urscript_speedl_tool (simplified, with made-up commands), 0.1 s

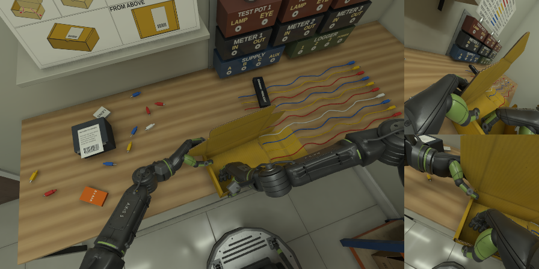R 73 707 140, -26 91 -34, -34 24 91, 45, tips 15 17 124, 21 77 125, 4 77 126, -12 78 122, -28 80 110. L 17 650 234, 93 37 -3, -6 7 -100, 35, tips 13 -24 124, 21 -74 126, 4 -73 125, -12 -68 122, -28 -70 110. Base. Camera 1539, -1 90 43, 100 1 0

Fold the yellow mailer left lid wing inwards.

right: speedl(in_tool([-0.054, 0.002, -0.021, 0.12, -0.26, 0.01]), a=5)
right: rq_move(20)
right: set_thumb([0.008, -0.064, -0.010])
right: set_index([0.000, 0.011, 0.001])
right: set_middle([0.000, 0.031, 0.001])
right: set_ring([0.000, 0.000, 0.000])
right: set_little([-0.002, 0.028, -0.006])
left: speedl(in_tool([-0.006, 0.004, -0.011, 0.00, 0.00, 0.00]), a=5)
left: rq_move(159)
left: set_thumb([0.000, 0.000, 0.000])
left: set_index([0.000, 0.000, 0.000])
left: set_middle([0.000, 0.000, 0.000])
left: set_ring([0.000, 0.000, 0.000])
left: set_little([0.000, 0.000, 0.000])
set_base([0.000, 0.000, 0.00])
